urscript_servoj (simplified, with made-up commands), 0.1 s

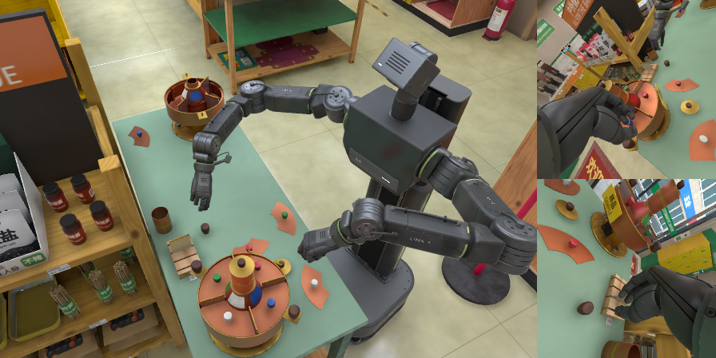R joints 65 65 -65 94 89 -53 -39, 571 -310 147, 23 -13 -97, 54 84 1, 12, tips 13 27 105, 20 52 105, 5 52 105, -8 34 56, -18 33 50. L joints 121 50 -107 108 104 -55 12, 510 121 312, 0 0 -100, -69 72 0, 10, tips 12 -28 104, 20 -51 105, 6 -51 105, -9 -34 56, -19 -34 49. Torso joints 666. Base. Camera 950 452 1170, -44 -51 -74, -76 65 1
right: servoj([1.1274, 1.1421, -1.1308, 1.6481, 1.5602, -0.9271, -0.6760])
right: rq_move(216)
right: set_thumb([0.013, 0.027, 0.105])
right: set_index([0.020, 0.052, 0.105])
right: set_middle([0.005, 0.052, 0.105])
right: set_ring([-0.008, 0.034, 0.056])
right: set_little([-0.018, 0.033, 0.050])
left: servoj([2.1147, 0.8682, -1.8600, 1.8900, 1.8086, -0.9542, 0.2113])
left: rq_move(222)
left: set_thumb([0.012, -0.028, 0.104])
left: set_index([0.020, -0.051, 0.105])
left: set_middle([0.006, -0.051, 0.105])
left: set_ring([-0.009, -0.034, 0.056])
left: set_little([-0.019, -0.034, 0.049])
set_torso([0.666])
set_base([0.000, 0.000, 0.0000])

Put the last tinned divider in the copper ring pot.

right: servoj([1.2037, 0.8697, -1.1333, 1.2415, 1.6857, -1.0279, -1.0845])
left: servoj([2.1162, 0.8688, -1.8584, 1.8895, 1.8121, -0.9563, 0.2100])
left: set_thumb([0.012, -0.027, 0.104])
left: set_middle([0.005, -0.051, 0.105])
left: set_ring([-0.009, -0.034, 0.055])
left: set_little([-0.018, -0.034, 0.049])
set_torso([0.665])
set_base([0.000, 0.000, -0.0001])
